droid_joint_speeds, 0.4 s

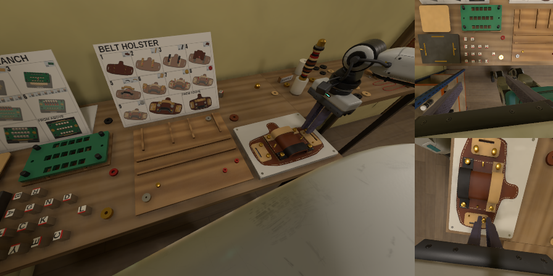R joints 71 98 -79 106 -89 82 -75, 323 -533 47, 0 0 -100, 99 -13 0, 13. L joints 142 68 -100 117 127 -114 56, 300 309 314, 0 0 -100, 0 -100 0, 128. Torso joints 369. Base. Head -25 52. Camera 138 -32 473, 56 -26 -79, -43 -90 0

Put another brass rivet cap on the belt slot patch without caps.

[-0.04, -0.01, -0.04, -0.01, -0.02, -0.07, 0.00, 1.00, 0.00, 0.00, 0.00, 0.00, 0.00, 0.00, 0.00, 0.00, 0.000, 0.000, 0.000, 0.000, 0.00, 0.00]
